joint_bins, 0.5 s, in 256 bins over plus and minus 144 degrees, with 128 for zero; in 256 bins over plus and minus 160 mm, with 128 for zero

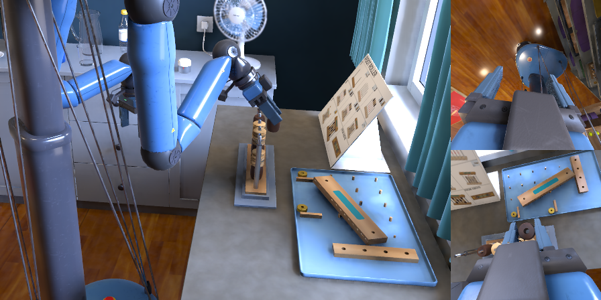R joints -17 -3 135 -34 -104 40, 459 -227 239, 49 -42 -76, -65 -76 0, 36. L joints 6 -29 132 0 -103 0, 256 233 64, 0 0 -100, 10 -100 0, 94. Torso joints 744. Base. Camera -476 -1188 832, 55 69 -47, 80 -60 4

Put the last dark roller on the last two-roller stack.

123 127 130 125 125 131 71 128 128 128 128 128 128 255 128 128 128 128
